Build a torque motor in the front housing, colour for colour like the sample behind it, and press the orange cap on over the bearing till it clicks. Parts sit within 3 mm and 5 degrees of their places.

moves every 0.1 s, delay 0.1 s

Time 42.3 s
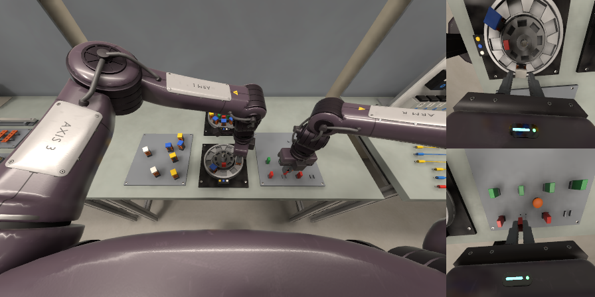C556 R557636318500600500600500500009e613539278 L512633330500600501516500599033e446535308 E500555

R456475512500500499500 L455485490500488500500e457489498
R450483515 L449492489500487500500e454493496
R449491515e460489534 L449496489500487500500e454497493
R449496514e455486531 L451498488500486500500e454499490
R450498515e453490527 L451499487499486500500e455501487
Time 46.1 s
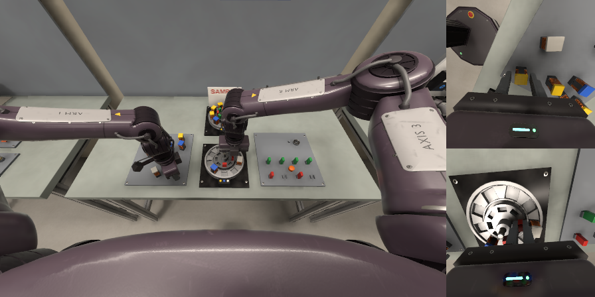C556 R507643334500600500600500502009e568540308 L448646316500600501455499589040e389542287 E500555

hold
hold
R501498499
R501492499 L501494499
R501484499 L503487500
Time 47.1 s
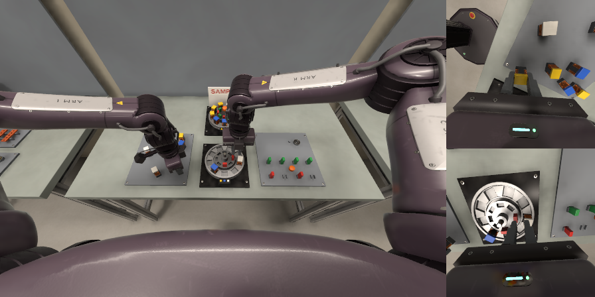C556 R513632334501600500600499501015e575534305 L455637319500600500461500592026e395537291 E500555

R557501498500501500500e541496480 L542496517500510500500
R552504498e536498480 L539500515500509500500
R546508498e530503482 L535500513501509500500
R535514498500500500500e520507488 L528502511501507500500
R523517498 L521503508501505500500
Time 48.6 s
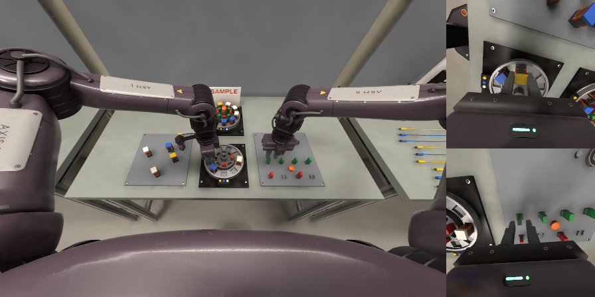C556 R548640334500600500600500500023e599536292 L482638331500600500483500599026e419538305 E500555

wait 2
L499499499
hold
R500500499 L499500499
R500503499 L500502500
R499506499 L500504500
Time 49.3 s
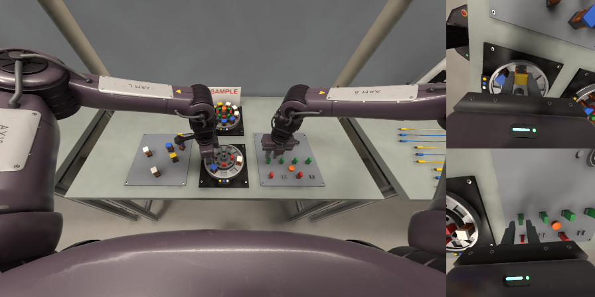C556 R548640334500600500600500500023e599536293 L481638331500600500483500599026e419538305 E500555

R499509499 L499505499
R500510499 L499506499
R500510498 L499507499
R499508499 L499507499
R499505499 L500506499
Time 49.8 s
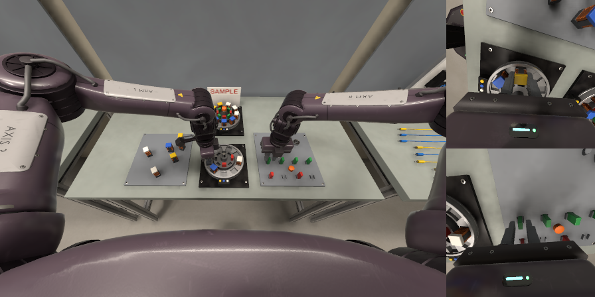C556 R548646334500600500600500500023e598539294 L481642331500600500483500599026e419540305 E500555

R500502499 L500504499
hold
hold
R499500499500501500477 L499501499500500500510
L499501499500500500507
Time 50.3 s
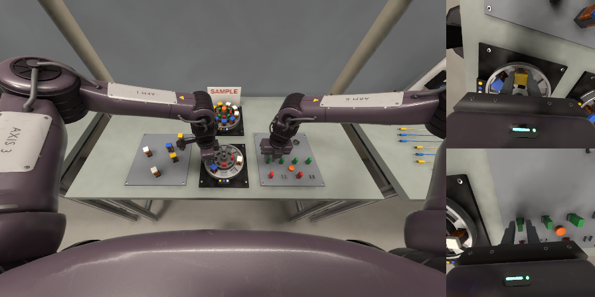C556 R548647334500600500600500500023e598540294 L482643331500600500483500599026e420541306 E500555

hold
hold
hold
hold
R499498499
R499493499 L499493498
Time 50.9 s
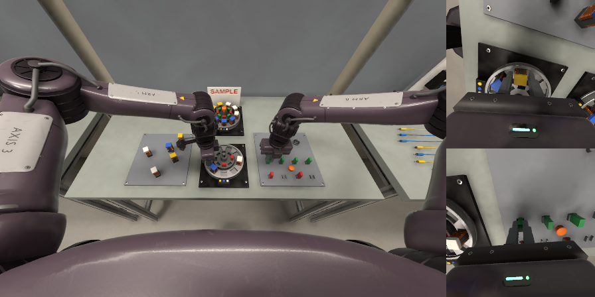C556 R548647334500600500600500500009e598540294 L482644331500600500483500599033e420541306 E500555

R498486499 L499487499
R496477499 L497480498
R492469499500503500500 L492475496500498500507e493485495
R482465501500509500500 L478478494501495500500e479486490
R472465502500514499500 L462487491500493500500e467492485
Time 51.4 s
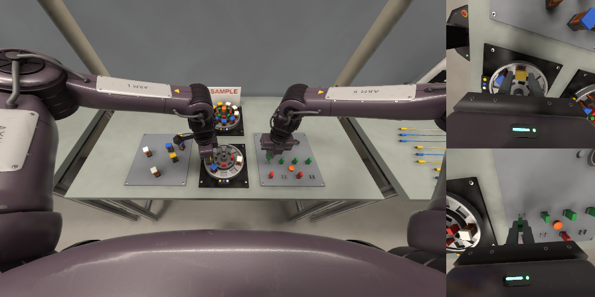C556 R546638334500600500600500498009e598536293 L480636330500600500482500598033e417536304 E500555

R462471503500517499500 L453494489500491500500
R457479504500518499500e468493518 L452498489500491500500
R454488504499518500500e463495519 L453500489500491500500
R453494504500518500500e459492517 L454500489500491500500
R453498504500518500500e457496516 L454500488499491500500
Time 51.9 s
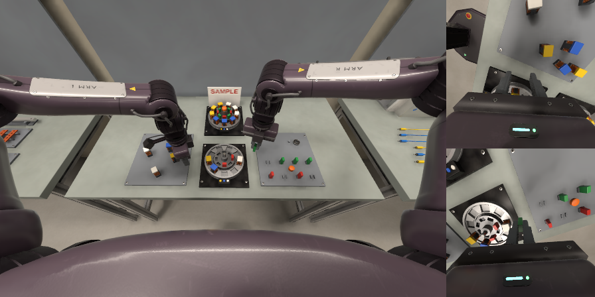C556 R526625336501600500594499467009e586530300 L457632326500600501466499594040e397534293 E500555

R453498504501517500500e459502514 L455499488500491500500
R453500504501517501500e458506512 L457501489500491501500
R455503504500517500500e456502508 L460502490500492501500
R461509504500515500500e458505506 L468505492500494500500
R470516503501511500500e467512505 L478509493500495500500
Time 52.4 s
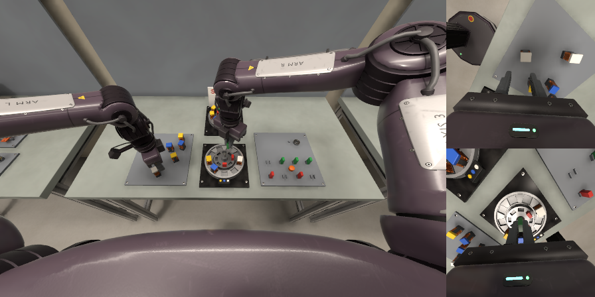C556 R498625339501600499577499436009e558531307 L431633320500600501450499587040e378538273 E500555

R484522501501506501500e481516504 L489510496
R497524500 L497507499
R502519499 L500503499
R502511499500500500500
R501504499
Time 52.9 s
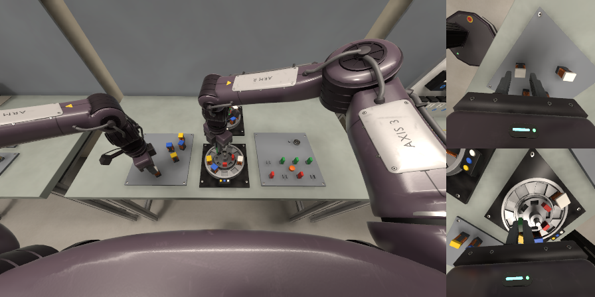C556 R492636340500600500571500430009e552537308 L426637318500600501447499585040e377539271 E500555

hold
hold
hold
L502499499
hold
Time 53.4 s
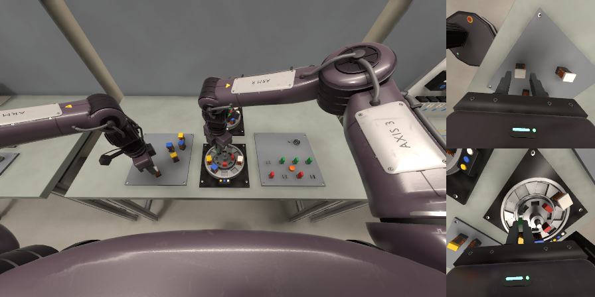C556 R492637340500600500571499430009e553537309 L426637318500600501447499585040e377539271 E500555

R502499498 L502499499
R503499498 L503499499
hold
hold
hold
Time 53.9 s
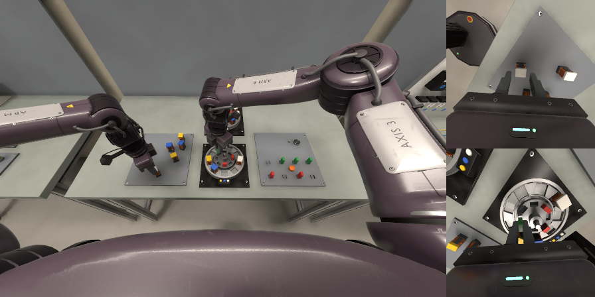C556 R492637340500600500571499430009e553537309 L427637319500600501447499585040e377539271 E500555

R501501499 L501502499500499500500
R501503499500499500500 L501506499500498500500
R501505499 L500510499500498500500
R501505498 L500512499
R501506498 L501511499
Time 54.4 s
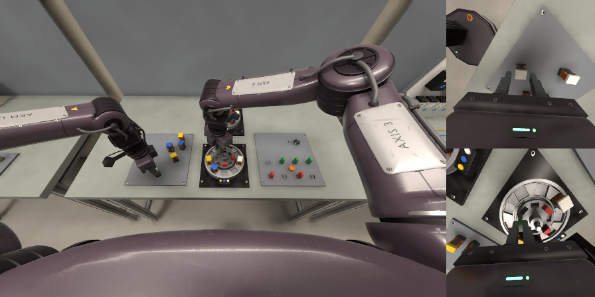C556 R492639340500600499572499430009e553539309 L427641319500600500445500584040e378541272 E500555

R501507499 L501509499
R501508499 L501507499
R501507498 L501504499
L501502499
R501500499
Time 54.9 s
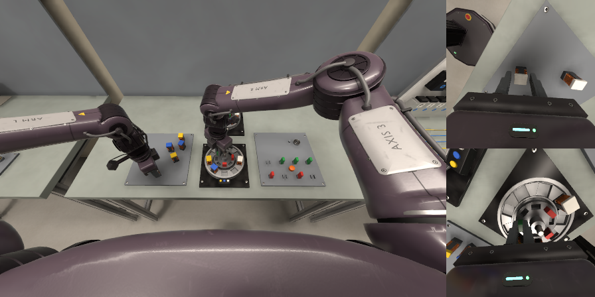C556 R492643340500600499572499430009e552541309 L427645319500600500446500584040e378542274 E500555

hold
R501501499500500500510 L501499499500500500461
R501501499500500500506
hold
hold
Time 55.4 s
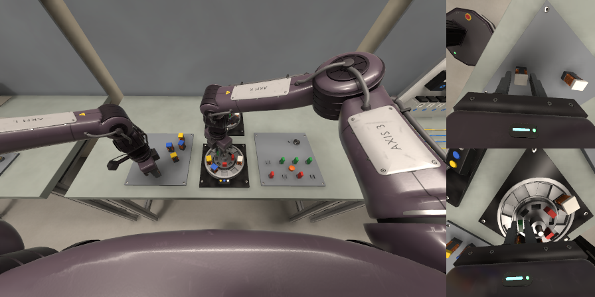C556 R492643340501600499572499430019e552541309 L427645319500600500445500584028e378542274 E500555

hold
hold
R501497499 L501497499
R501492499 L501492499
R501485499 L503484499
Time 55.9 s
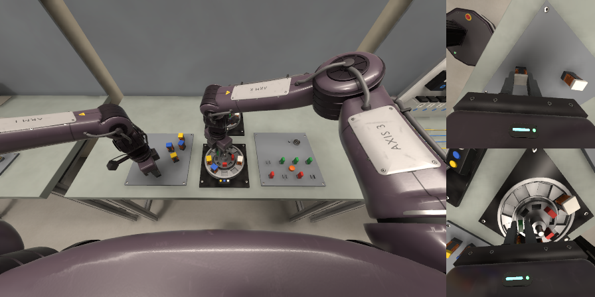C556 R492643340501600499572499430015e552541309 L427645318500600500446500584026e378542273 E500555

R502475498 L506474500
R504468498500499500500 L510466501
R517468498500497500500 L520461504
R532473497500494500508e528479494 L532461507e519479521
R545483497500491500500e537482492 L543469510500501501500e528476530
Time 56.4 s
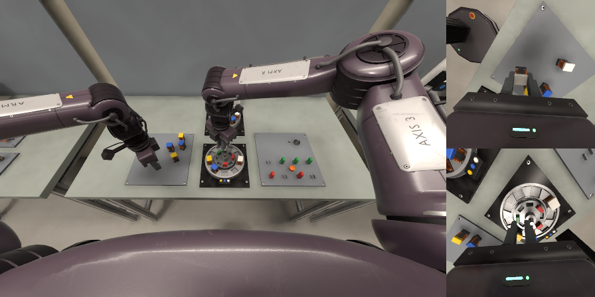C556 R499627340501600500575499434015e562531307 L436627321500600501445500584026e382535276 E500555

R552493496500489500500e541489490 L550479512e536475534
R554498495500489500500e542493488 L553488513500501500500e540480534
R554498495500489500500e540494485 L552493513e542490533
R553498495499488500500e539495483 L552497513500501499500e543495530
R553499495499488500500e537497481 L552499512
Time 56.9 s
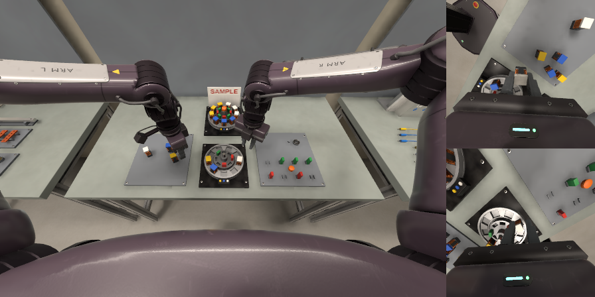C556 R524625338500600500586500449023e579526301 L460621327499600500447499585026e397527291 E500555

R553499495500489500500e535497479 L553499513500501500500
R554499495500489500500e532498478 L553499513500502500500
R554499495500488500500e531501477 L553499513
R553500495500488500500e531509477 L552500513
R553500495500489499500e529511477 L551504513501501500500
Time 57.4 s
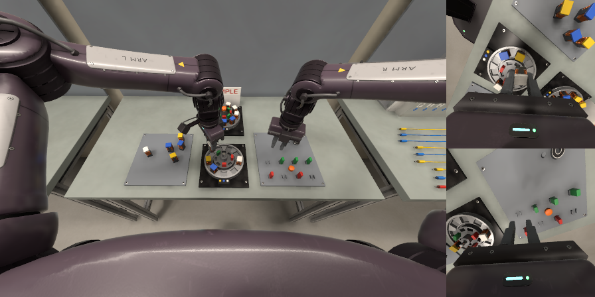C556 R554625336500600500595500470023e600525288 L489621335500600500449500586026e423527303 E500555

R553501495500489499500e524508477 L550508513
R551503496500488500500e521507477 L543517511501501499500
R550507495500488500500e519515480 L534524508
R545514496500489499500e516518484 L518527505
R538520496500490499500e512520489 L505526502
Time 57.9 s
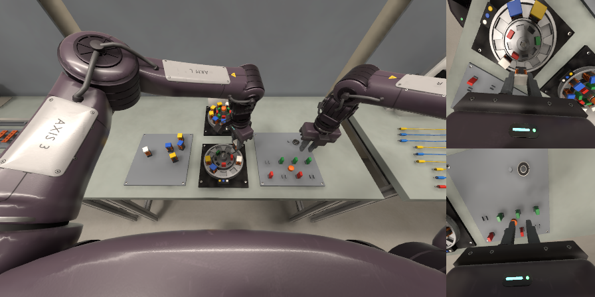C556 R584629334500600500600500493023e615533272 L512632342500600500450500587026e451536307 E500555

R526523496500494499500e506517496 L498519500
R514522498500497499500e503514500 L497510499
R506517499e500513504 L497504498
R501510498
R500504498 L499499499
